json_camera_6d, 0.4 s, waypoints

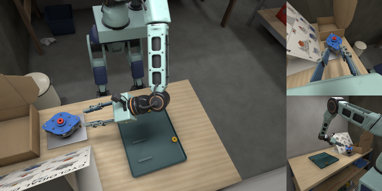R -203 82 722, -91 24 34, -13 -94 31, 41. Base. Camera 806, 8 -55 -83
{"arm": {"position": [-0.203, 0.082, 0.722], "rotation": [-0.394, -0.234, -0.889, -0.130, -0.943, 0.306], "gripper": 0.041}, "base": [0.000, 0.000, 0.000]}

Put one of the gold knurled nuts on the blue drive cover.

{"arm": {"position": [-0.159, 0.126, 0.720], "rotation": [-0.182, -0.063, -0.981, -0.241, -0.965, 0.107], "gripper": 0.041}, "base": [0.000, 0.000, 0.000]}
